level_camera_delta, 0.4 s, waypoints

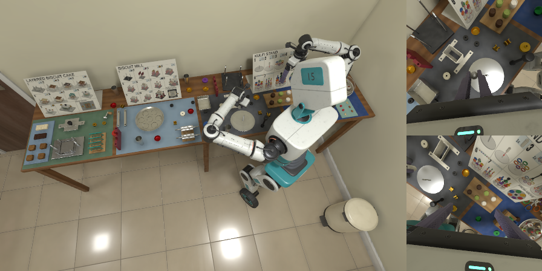R 537 1069 966, 0 100 0, 76 0 65, 128. L 234 1218 843, 21 92 32, 82 1 -57, 20. Base. Camera 2175, -1 89 45, 100 2 0

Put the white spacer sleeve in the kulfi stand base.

R500500500500500500500 L536518466499506499481 B500500500
